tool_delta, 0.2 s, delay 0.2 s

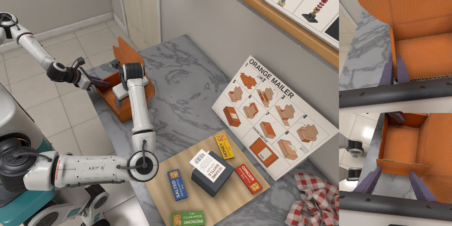R -178 768 604, -23 93 29, 78 0 62, 80. L -323 850 776, 53 73 43, 62 0 -78, 9. Base. Camera 1694, 0 82 57, 100 0 0

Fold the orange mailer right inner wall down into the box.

R527500538500476500500 L500500500500500500491 B500500500
